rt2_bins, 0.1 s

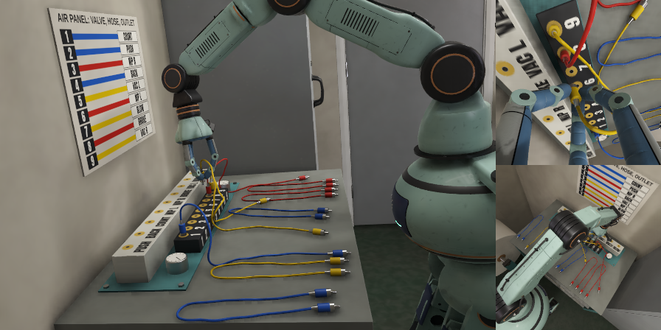R 576 -66 957, -13 16 -98, -67 71 21, 8, tips 0 -19 145, 8 4 145, -7 3 145. Base. Camera 253 1000 1271, 18 -95 -26, -98 -16 -11

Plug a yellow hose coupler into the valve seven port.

0 127 128 121 128 128 128 255 128 128 128 128 128 128 128 128 128 128 128 128
